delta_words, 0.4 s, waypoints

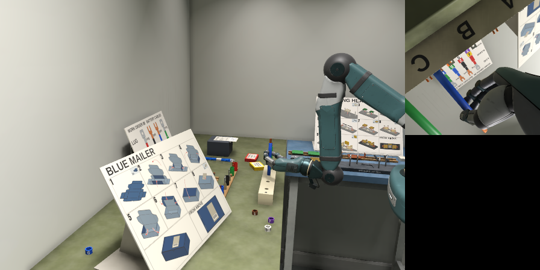R 261 393 1249, -37 -21 91, -93 2 -37, 8, tips 15 34 125, 24 57 125, 6 57 126. Base. Camera 1339, 0 25 97, 100 0 0

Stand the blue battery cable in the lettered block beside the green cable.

R down 6 tipaway 0 close 8t501510497i499496499m500495498 B500500500
